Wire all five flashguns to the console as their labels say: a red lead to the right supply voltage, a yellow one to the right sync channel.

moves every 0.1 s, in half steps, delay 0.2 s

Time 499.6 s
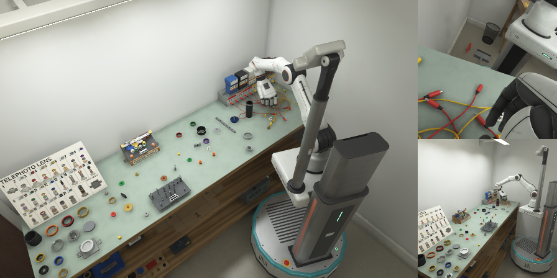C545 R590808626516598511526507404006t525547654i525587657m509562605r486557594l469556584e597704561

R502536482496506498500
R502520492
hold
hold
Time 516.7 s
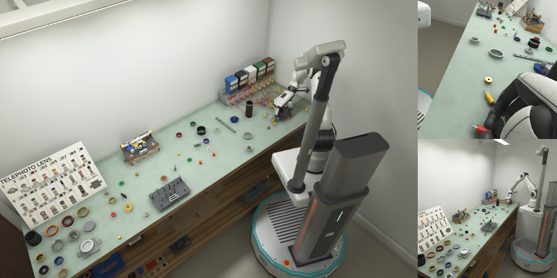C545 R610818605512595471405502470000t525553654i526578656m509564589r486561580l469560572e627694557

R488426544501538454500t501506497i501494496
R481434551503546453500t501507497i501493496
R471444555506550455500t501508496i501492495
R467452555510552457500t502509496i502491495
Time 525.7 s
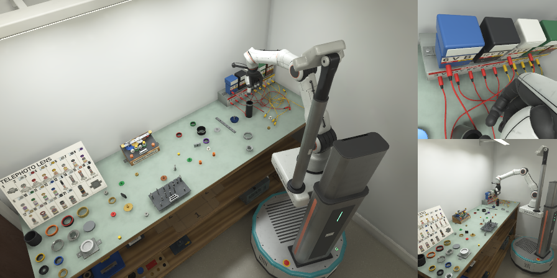C545 R556782624498589454514546588006t524546654i525587657m509561605r486558593l469556584e601679535

R550498470485438514500r500500501
R551500469488438518500
R551504469492440520500
R553508468495440522500
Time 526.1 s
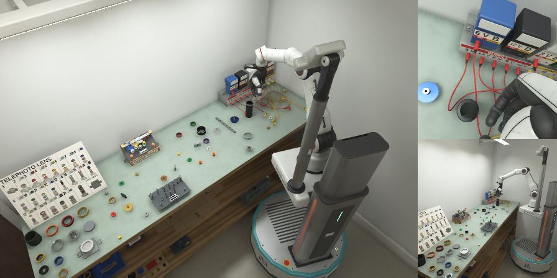C545 R567782617513584447469554578006t524546654i525587657m509561605r486557594l470555584e607677535

R551512469497442524500
R550520467499444524500
R548528468500446526500
R548536468503446529500
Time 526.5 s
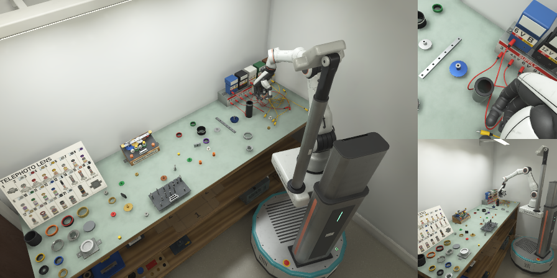C545 R578785610521586454429546554006t524546654i525587657m509561605r486557594l470555584e613675533

R543546471506448532500
R541554471509452532500
R539564472509456532500
R537570473510460534500
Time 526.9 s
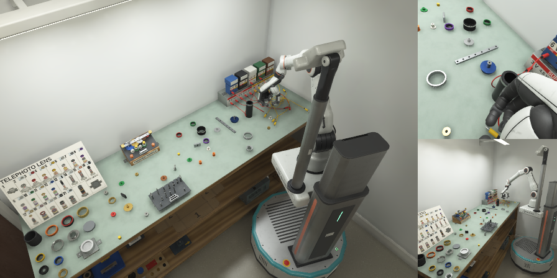C545 R587795605517593467406525522006t524546654i525587657m509561605r486557594l470555584e618676535

R532568479513470530500
R527564482511480524500
R518556488504488514500
R508542495
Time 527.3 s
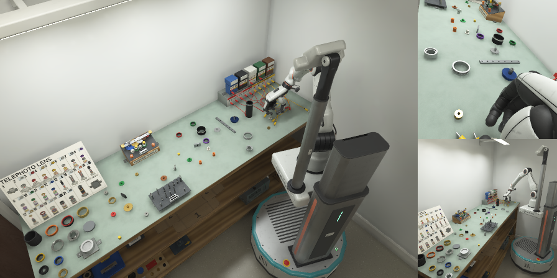C545 R593811601502597478400502500006t524546654i525587657m509561605r486557594l470555584e624681543

R502522499
R501506497502500499500
hold
hold
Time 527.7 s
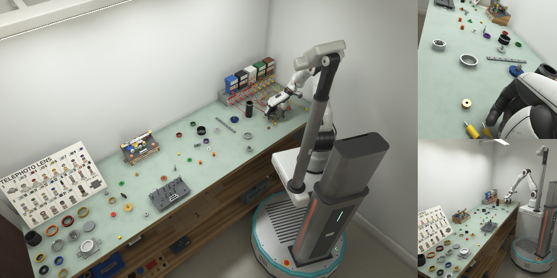C545 R594817600500597478400500498006t524546654i525587657m509561605r486557594l470555584e624683547

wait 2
R499498498
hold
R499498498i501500500
hold
Ri500499500
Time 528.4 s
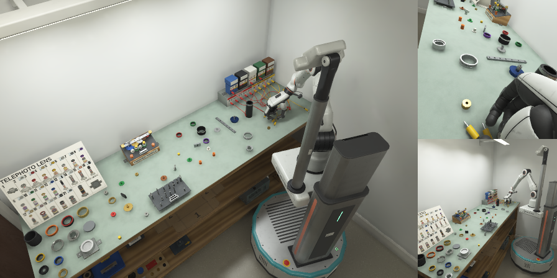C545 R593817600500598478400500498006t524546654i526587657m508561605r486557594l470555584e624683546

Rm500500501
R502506492496500501500
R502520482486498500500
R503526479484496498500
R502526484
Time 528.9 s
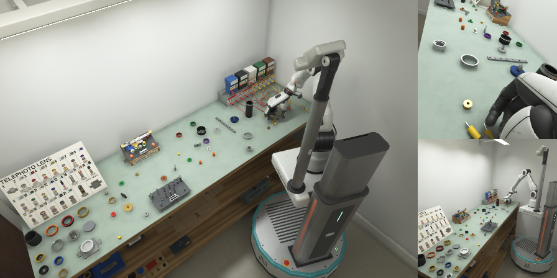C545 R594820597501596472400500497006t524546654i525587657m508561605r486557594l470555584e624685549

R501518490498500501500
R501512494
R502506499500500500500
hold
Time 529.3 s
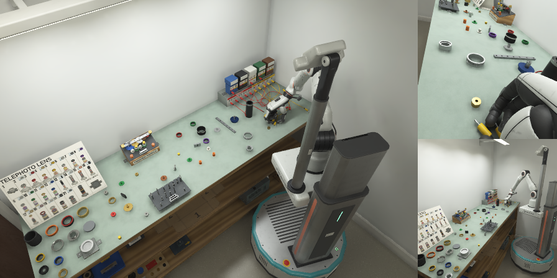C545 R594823596501595470400499496006t524546654i525587657m508561605r486557594l470555584e624688552

hold
Ri499500500
hold
hold
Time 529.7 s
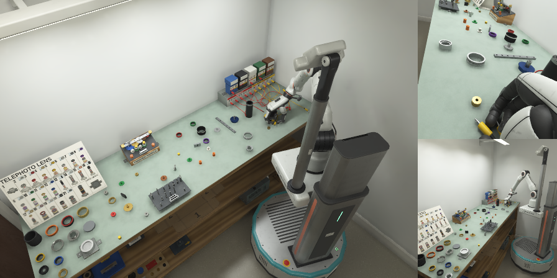C545 R594824596501595470400500496006t525547654i525586657m509561605r486557594l470555584e624688552

Rt500500501
R501502497t500504500i501495500
hold
Rt500504500
